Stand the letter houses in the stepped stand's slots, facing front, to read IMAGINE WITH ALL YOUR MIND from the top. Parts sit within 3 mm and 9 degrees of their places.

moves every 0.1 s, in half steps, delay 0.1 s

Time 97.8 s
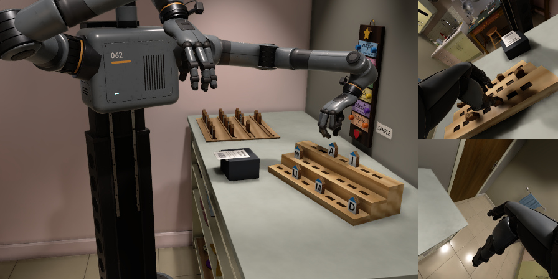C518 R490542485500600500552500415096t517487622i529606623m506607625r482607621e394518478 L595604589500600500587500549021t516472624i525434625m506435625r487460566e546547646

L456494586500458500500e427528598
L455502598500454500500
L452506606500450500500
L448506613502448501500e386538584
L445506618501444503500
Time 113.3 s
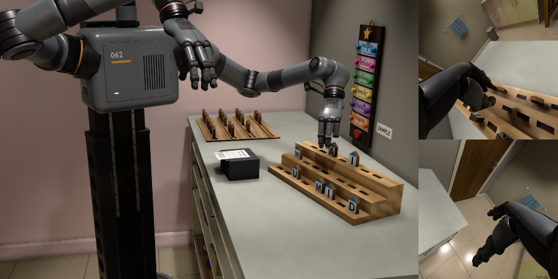C518 R489542486501600500552500415096t517487622i529606623m506607625r482607621e394517478 L586604568500600500518500598020t516471623i525435625m506434625r487460567e530575652

L502490533500470500500
L502496516502484501500
hold
hold
hold
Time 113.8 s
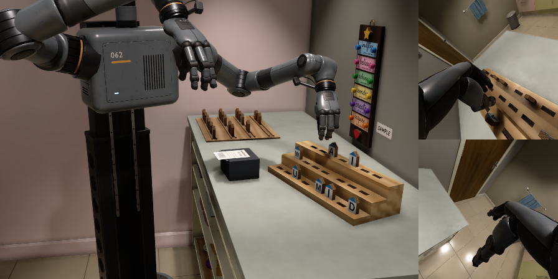C518 R489542485501600500552500415096t517487622i529606623m506607625r482607621e394517478 L587602574500600500499500600020t516471623i525435625m506434625r487460567e526576656

hold
B496500508
B489500521
L498500506 B482499537
R500496511 L498498512 B476499551
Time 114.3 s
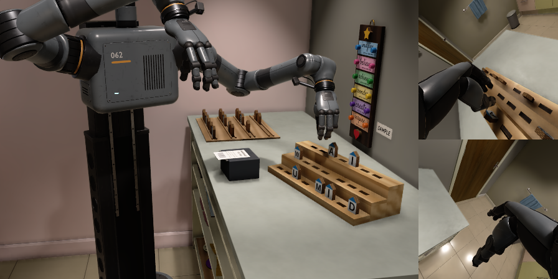C518 R492543489500600501555500417096t517487622i529606623m506607625r482607621e398517480 L586603581500600501496499600020t516471623i525435625m506434625r487460567e521576665

B470498562
B465498569
B463497573
L497498501 B463497573
B463497572
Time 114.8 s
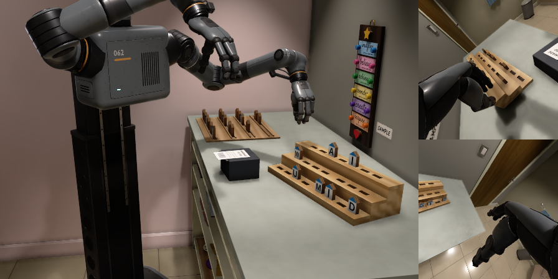C518 R506542527500600500576500435096t517487622i529606623m506607625r482607621e417517490 L572603641500600500469500595020t516471623i525435625m506434625r487460567e489576701

B465498566
B469498559
B475499549
L500500494500500500500 B481499537
B488499521
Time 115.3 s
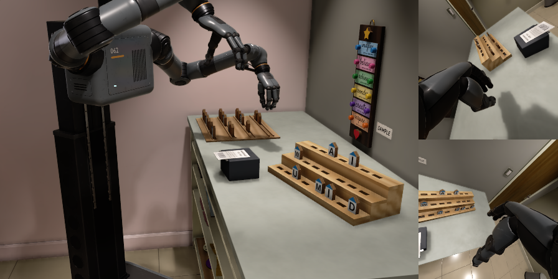C518 R509542556500600500587500451096t517487622i529606623m506607625r482607621e430517503 L551603681500600500451500587020t516471623i525435625m506434625r487460567e457576723

R503502493 L505500493 B494500508
L505500493 B491500501
R502502494 B479500500
B464499502
B452499503
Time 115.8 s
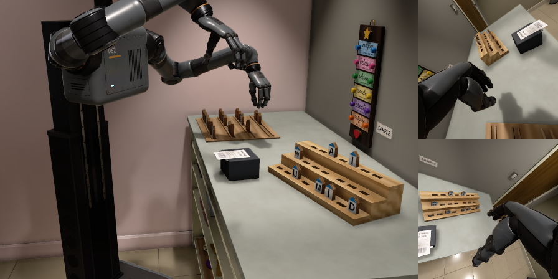C518 R506543560499600501588501453096t517487622i529606623m506607625r482607621e423517508 L544603686499600500448499586020t516471623i525435625m506434625r487460567e447576729

B444499503
B440500502
B440500502
B445500503
B454500503
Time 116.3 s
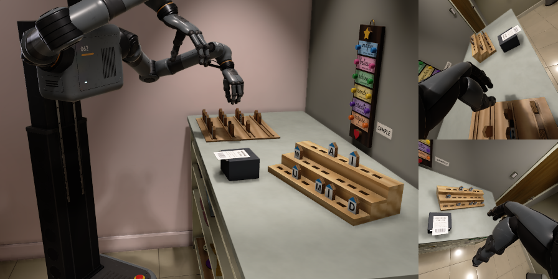C518 R477542577501600500589500454096t517487622i529606623m506607625r482607621e397517522 L514602703500600500447500585020t516471623i525435625m506434625r487460567e418576744

B466500502
B479500501
hold
hold
hold
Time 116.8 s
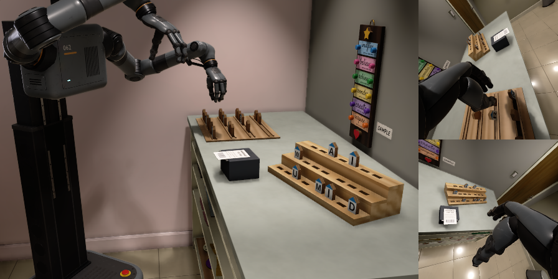C518 R466542584501600500589499454096t517487622i529606623m506607625r482607621e389517527 L502602710500600500447500585020t516471623i525435625m506434625r487460567e409576748

hold
hold
hold
hold
hold
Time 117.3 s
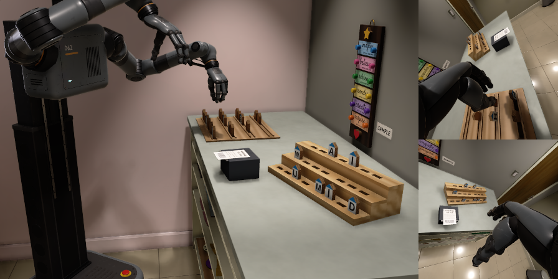C518 R466542584500600500589500455096t517487622i529606623m506607625r482607621e389517527 L503602710500600500447500585020t516471623i525435625m506434625r487460567e409576748

hold
hold
L496506505500488500500
L494514510500474500500
L492524516500460500500
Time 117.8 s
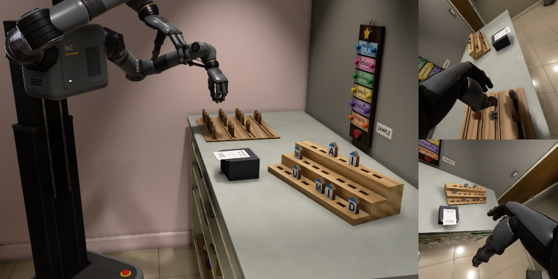C518 R467542583500600500589500455096t517487622i529606623m506607625r482607621e389517527 L503604711500600500439500580020t516471623i525435625m506434625r487460567e406577748

L489530522500446500500
L488538525500436500500
L487540527501430498500
L485542526501428498500
L485542526500430500500
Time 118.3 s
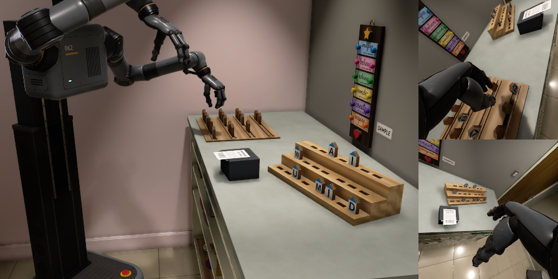C518 R467542583500600500589500455096t517487622i529606623m506607625r482607621e389517527 L500613717500600500408500539020t516471623i525435625m506434625r487460567e392584744

L489538523500436500500
L492532520500444500500
L494524515501458498500
L494516510502472501500
L495508507502486501500
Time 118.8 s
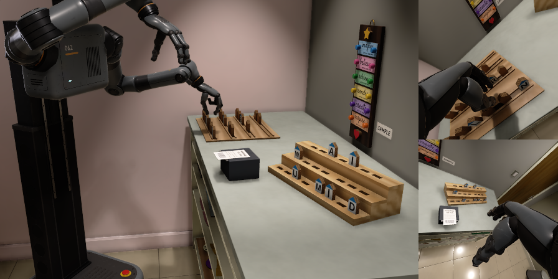C518 R467542583500600500589500455096t517487622i529606623m506607625r482607621e389517527 L497622722500600500401500490020t516471623i525435625m506434625r487460567e386592736

L499504502500494500500
hold
L500500500
hold
hold
L502518490500498500500
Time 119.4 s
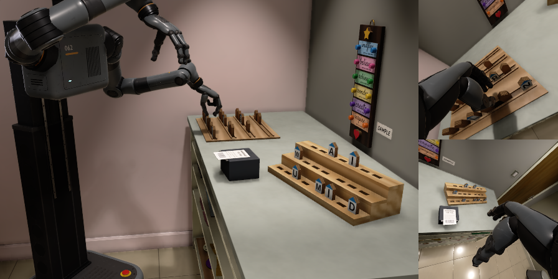C518 R467542583500600501589500455096t517487622i529606623m506607625r482607621e389517527 L497622722500600500401500485020t516471623i525435625m506434625r487460567e386592736

L502536479500496500500
L503544475500494500500
L504542480t501498501i500504500m500503500
L502534490t501496501i499506500m500505500
L499520497t500496500m500505500
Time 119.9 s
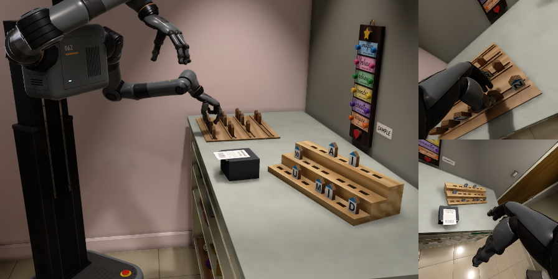C518 R467542583500600501589500455096t517487622i529606623m506607625r482607621e389517527 L498632718500600500402500482017t517470624i525437625m506437625r487460567e386596731

L498510499t500494500i499506500m500506500
Lt500494500i499506500m500506500
Lt500499500i500503500m500501500
Lt501490496i500505497m500504497r500500499
Lt502480492i499509496m500508495r500500497
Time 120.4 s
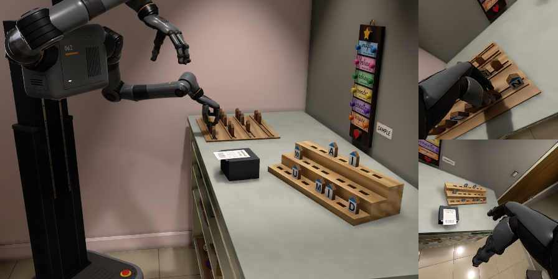C518 R467542583500600501589500455096t517487622i529606623m506607625r482607621e389517527 L497634718500600500402500482009t517467624i524442625m506441624r487460566e386596731

L500498500t503473489i499512495m500512494
L500480500i499513495r500500497
L501460498500504500500i499514495r500500497
L500448489500524500500r500500497
L502442479500548500500r500500497
